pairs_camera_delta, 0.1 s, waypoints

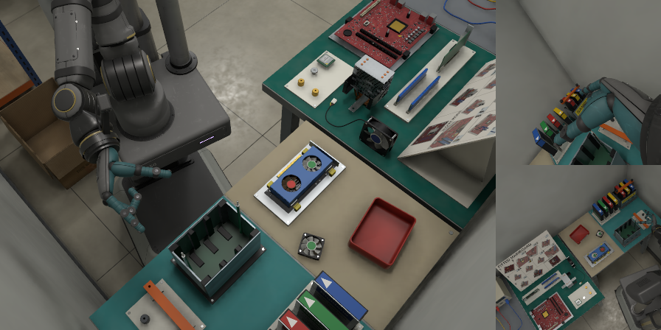R -152 57 690, 92 39 4, -34 85 -40, 61, tips 13 -11 103, 13 89 104, 5 37 62. Base. Camera 924, -3 -49 -87

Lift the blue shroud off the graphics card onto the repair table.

position x=+39 y=-7 z=+36 rotation rx=-2.8 ry=-12.6 rz=-3.8 grip=+1 thumb thumb_x=+0 thumb_y=+0 thumb_z=+0 index index_x=+1 index_y=+0 index_z=+0 middle middle_x=+0 middle_y=+0 middle_z=+0 | base forward=+0 left=+0 turn_left=+0.0
